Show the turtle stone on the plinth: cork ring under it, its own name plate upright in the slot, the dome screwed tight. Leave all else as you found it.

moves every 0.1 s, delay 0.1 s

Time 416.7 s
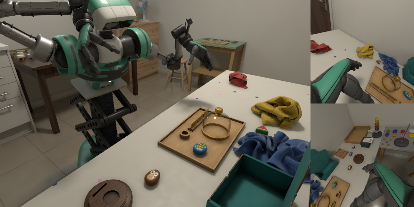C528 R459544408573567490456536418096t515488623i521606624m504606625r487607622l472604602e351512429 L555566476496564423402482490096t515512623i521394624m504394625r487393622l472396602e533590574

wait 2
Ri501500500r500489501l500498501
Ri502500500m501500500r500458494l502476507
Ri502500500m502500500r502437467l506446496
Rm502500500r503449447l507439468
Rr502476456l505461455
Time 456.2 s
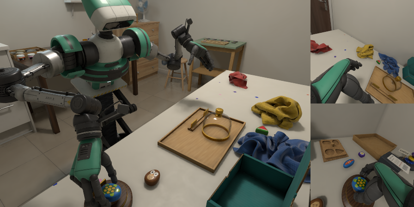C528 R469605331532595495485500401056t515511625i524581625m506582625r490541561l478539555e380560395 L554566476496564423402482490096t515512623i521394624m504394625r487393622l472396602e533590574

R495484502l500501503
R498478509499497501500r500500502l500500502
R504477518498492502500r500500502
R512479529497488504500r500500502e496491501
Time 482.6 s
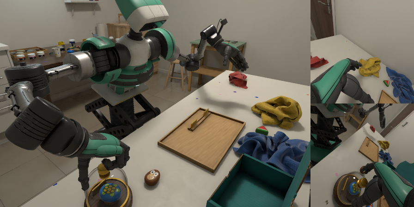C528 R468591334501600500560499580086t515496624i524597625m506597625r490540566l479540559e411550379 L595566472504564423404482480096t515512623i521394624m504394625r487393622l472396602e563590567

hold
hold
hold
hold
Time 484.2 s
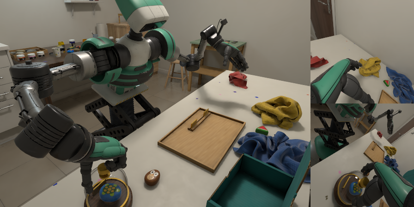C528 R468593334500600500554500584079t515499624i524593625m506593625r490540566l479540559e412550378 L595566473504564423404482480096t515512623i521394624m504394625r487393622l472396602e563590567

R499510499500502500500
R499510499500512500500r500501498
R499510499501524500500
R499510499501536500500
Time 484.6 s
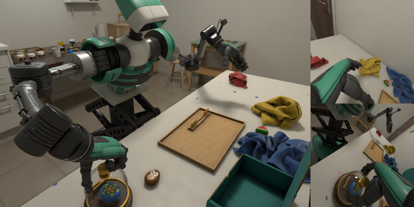C528 R468594334501600499563500577079t514499624i524594625m506593625r491541564l479540558e408551380 L595566473504563423404482481096t515512623i521394624m504394625r487393622l472396602e563590567

R499510499501544500500
R498509499501548499500
R498509499502549499500
R499510499502549499500e468516527
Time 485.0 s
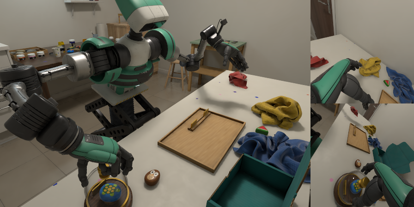C528 R468594334500600499597501525079t513499624i524594625m506594625r491541563l479540557e392557389 L595566473504563423404482481096t515512623i521394624m504394625r487393622l472396602e563590567

R499510499501549499500e474515525
R499509500501549499500e478512522
R499509500501548498500e483506518
R499509500501548498500e489502512
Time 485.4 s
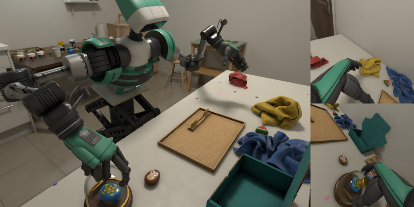C528 R468594334499600499590501456079t513500624i524594625m506594625r491541563l479540557e384561397 L595566473504563423404482480096t515512623i521394624m504394625r487393622l472396602e563590567

R499509501501548499500e496499504
R499509501501549499500e502496497
R500509500500549499500t502507501m500494500l500500499e510494489
R500509500500549499500e517492483
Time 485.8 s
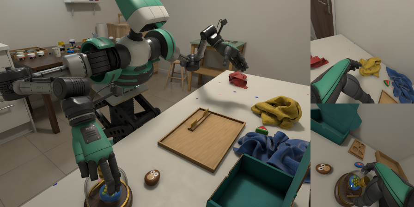C528 R468594334500600500540500408079t513501624i524595625m506595625r491541563l479540557e385559396 L595566473504564423404482480096t515512623i521394624m504394625r487393622l472396602e563590567

R500509500500547500500e523492479
R500509500500540500500
R499509501500532501500
R499509501500526501500t506507502m499494501
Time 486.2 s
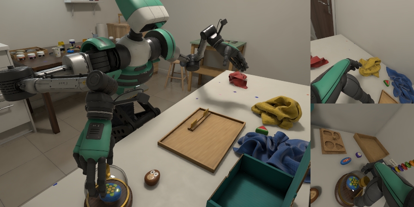C528 R468594333501600500480500402079t510501624i524595625m507595625r491541563l479540557e394556388 L595566473504564423404482480096t515512623i521394624m504394625r487393622l472396602e563590567

R499509501500522501500
R499509501501519501500t506507501
R500509500501517500500
R500509500500515500500
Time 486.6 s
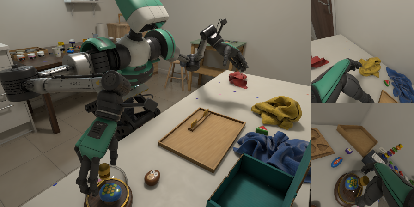C528 R467594334500600500452500412077t506503624i525594625m507595625r491541563l479540557e400554384 L595566473504563423404482480096t515512623i521394624m504394625r487393622l472396602e563590567

R500509500501513501500
Rt512506502
R500509500501504500500
hold
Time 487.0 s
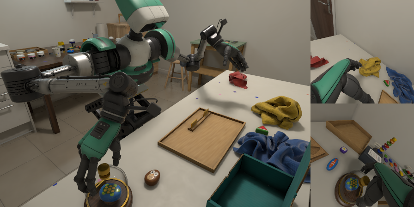C528 R468594333500600499442499418078t504502623i526594625m508595625r491541563l479540557e402554383 L595566473504563423404482480096t515512623i521394624m504394625r487393622l472396602e563590567

Rt514507502i497496501
Rt511505502i498497501m499496500
R499505500501498501500t504502501i499499500m500499500
R499500500501493501500t500499500i500501500m500501500
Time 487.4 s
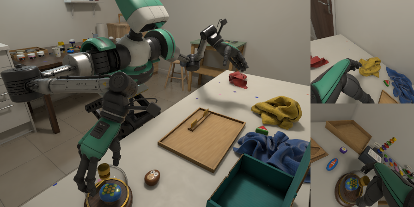C528 R468594334500600499444499417078t505502624i526595625m508595625r491541563l479540557e402554383 L595566473504563423404482480096t515512623i521394624m504394625r487393622l472396602e563590567

R500496500501493500500t499498500
R500490500500495500500t498498500i500502500m500502500
R500482501t501496500i500503500m500503500
R501476501500499500500t505497500i499502500m499501500r500500502l500500502
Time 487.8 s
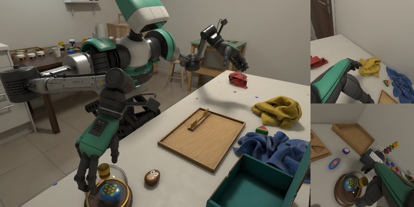C528 R468590334500600500450499413083t505499624i525597625m508597625r491541563l479540557e401554384 L595566472504564423404482480096t515512623i521394624m504394625r487393622l472396602e563590567

R509473502498496500500t508497501
R515472502496493500500t507498501i499499500
R515471499493488500500t505499500i499499500r500499501l500500501
R507472495491485500500t503500500
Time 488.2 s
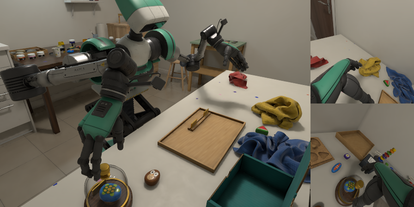C528 R472578333500600494460495409086t513496624i524597625m507598625r491541565l479540559e403552382 L595566472504564423404482480096t515512623i521394624m504394625r487393622l472396602e563590567

R490476492490484501500
R474481490490484501500r499500501
R465487489490484502500
R462492490490484503500e463520530 Le499500500
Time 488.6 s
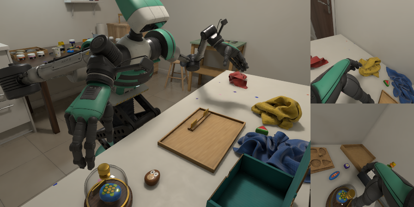C528 R464569329501598480483480403086t514496624i524597625m507598625r490540566l478540559e392555390 L595566472504564423404482481096t515512623i521394624m504394625r487393622l472396602e563590567

R462497491490485503500
R465500492491486503500
R471502494493489503500
R480502496495492502500
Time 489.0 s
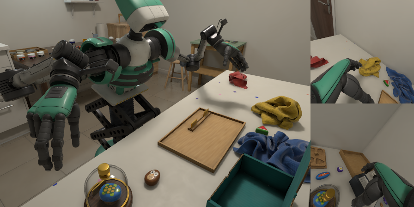C528 R450569325502595468503468405086t514496624i524597625m507598625r490540566l478540559e379564403 L595566472504564423404482480096t515512623i521394624m504394625r487393622l472396602e563590567

R490501498497496501500
hold
hold
R500501500500500500500
hold
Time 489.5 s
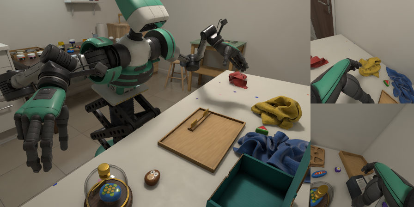C528 R447569325502594466507465406086t514496624i524597625m507598625r490540566l478540559e377565406 L595566472504564423404482480096t515512623i521394624m504394625r487393622l472396602e563590567

hold
hold
hold
hold
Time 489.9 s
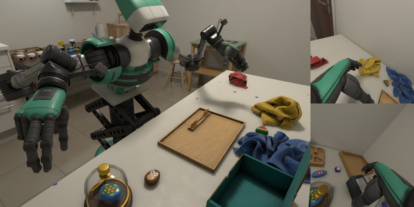C528 R447569325502594466507465406086t514496624i524597625m507598625r490540566l478540559e377565407 L595566472504564423404482480096t515512623i521394624m504394625r487393622l472396602e563590567

hold
hold
hold
hold
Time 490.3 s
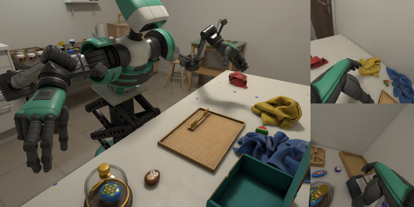C528 R447569325502594466507465406086t514496624i524597625m507598625r490540566l478540559e377565407 L595566472504564423404482480096t515512623i521394624m504394625r487393622l472396602e563590567

done
